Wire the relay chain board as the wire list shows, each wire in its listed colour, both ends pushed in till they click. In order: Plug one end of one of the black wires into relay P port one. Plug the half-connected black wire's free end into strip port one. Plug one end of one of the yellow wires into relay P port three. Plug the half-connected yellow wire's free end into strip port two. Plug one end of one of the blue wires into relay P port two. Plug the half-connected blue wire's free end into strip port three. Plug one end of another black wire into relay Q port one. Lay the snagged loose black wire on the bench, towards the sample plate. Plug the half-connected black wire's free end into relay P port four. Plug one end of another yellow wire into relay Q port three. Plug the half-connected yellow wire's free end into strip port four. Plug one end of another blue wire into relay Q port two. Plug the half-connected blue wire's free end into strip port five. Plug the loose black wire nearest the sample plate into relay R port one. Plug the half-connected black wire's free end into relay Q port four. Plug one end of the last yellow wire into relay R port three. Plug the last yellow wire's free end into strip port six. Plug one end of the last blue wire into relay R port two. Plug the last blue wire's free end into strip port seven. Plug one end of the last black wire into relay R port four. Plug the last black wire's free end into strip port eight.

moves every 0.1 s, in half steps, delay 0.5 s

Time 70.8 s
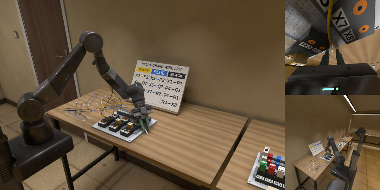C523 R493663509520582447593501536008e429541527

R497466499
R497468499
R498482501
hold
hold
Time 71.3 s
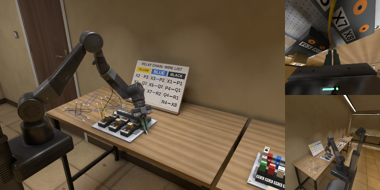C523 R493662509520582447593500536005e428540527

hold
hold
R493476508503500501500
R485452520505498502500
R476434533521494508500
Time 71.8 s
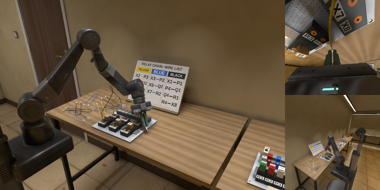C523 R493657510520582447593500536005e427537526

R469432546536488516500
R467438556545486521500
R463452562546484522500
R461468567547484524500
R459480568549484528500
R459490568547484529500
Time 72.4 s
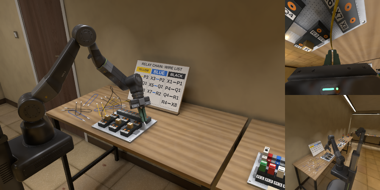C523 R490647515518588457592500539005e417527522

R459496568547484529500
R456502572546484531500
R455504572545484534500
R453510578543484535500
R450516581540486532500
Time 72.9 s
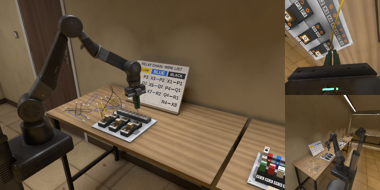C523 R480637532500600500585500552005e410520516

R454530571530488526500
R462538556520492519500
R474542534510496511500
R485538516
R494524505
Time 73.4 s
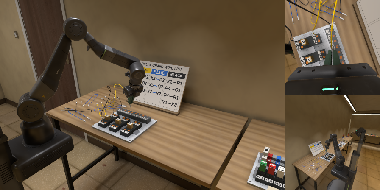C523 R469639552469588536577500564005e418526517

hold
hold
hold
hold
R498502496
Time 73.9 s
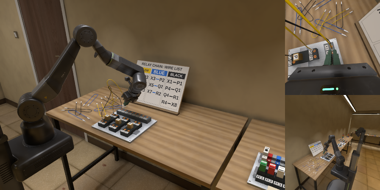C523 R462649563457579545573500568005e424533522

R499506494
R498508496
R497508499
R497508499
R497508499
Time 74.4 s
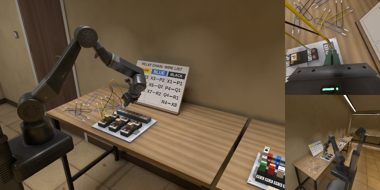C523 R462649563458579545573500568005e425534522

hold
hold
hold
R497506499
R497508499
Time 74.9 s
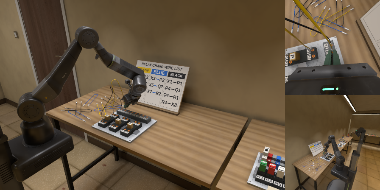C523 R462651562458579545573500568005e426535522

R496508502
hold
hold
R497504499499500498500
hold
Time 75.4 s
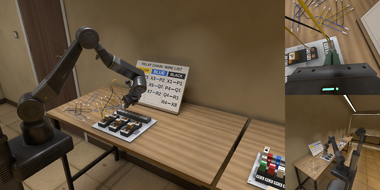C523 R462652562457578545573500568005e426535522

R497506499
R497510499
R497514499
R496518500
R496522502
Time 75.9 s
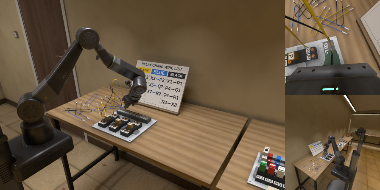C523 R462652563457578546573500568005e426535522

R496522502
R496518502
hold
hold
hold
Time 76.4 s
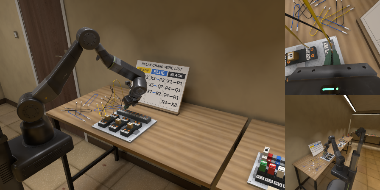C523 R462653562457578546573500568005e427536523

R496508500
R496502500
R496498500
R496496500
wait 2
R497498499501500502510
hold
